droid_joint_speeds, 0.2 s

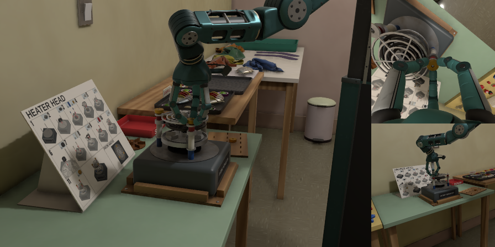R joints 32 49 41 -34 -111 -61, 475 -311 204, 0 0 -100, 92 39 0, 21, tips 0 -19 152, 15 9 152, -16 9 152. Torso joints 839. Base. Camera 1310 316 517, -75 -58 -30, -61 79 1

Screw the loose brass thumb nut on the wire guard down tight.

[0.08, 0.37, -0.78, 0.44, -0.05, 0.99, 0.96, 0.000, 0.000, 0.000, 0.000, 0.000, 0.000, 0.000, 0.000, 0.000, 0.000, 0.000, 0.000, 0.00]
